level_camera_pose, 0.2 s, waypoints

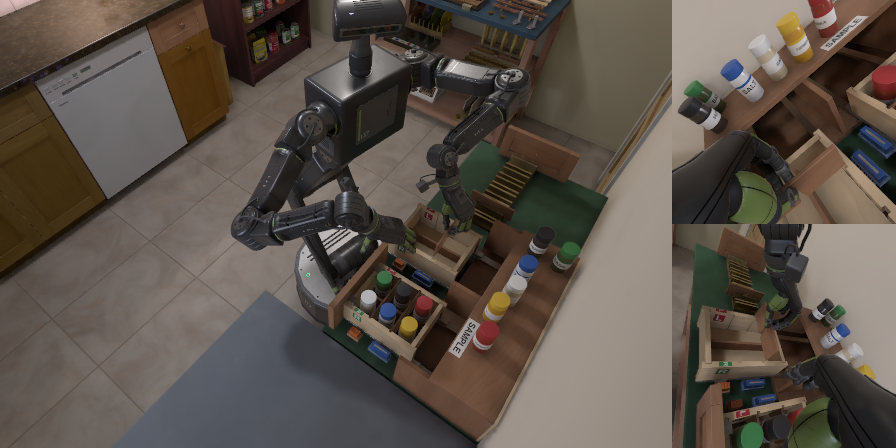R 124 949 657, 0 100 1, 98 0 22, 96, tips 15 -12 123, 21 106 124, 4 106 125, -13 107 122, -28 104 102. L 321 1028 773, -9 100 1, -70 -7 71, 0, tips 17 -42 123, 21 -58 124, 5 -56 121, -10 -40 66, -21 -39 60. Base. Camera 1213, 0 79 61, 100 1 0
R531737414500600501598500522096t500500500i500500500m500500500r500500500l500500500 L580757443491600501430493571000t500500500i500500500m500500500r500500500l500500500 B500500500

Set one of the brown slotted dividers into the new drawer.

L580758443493600501430495572000t501482492i500508497m500507496
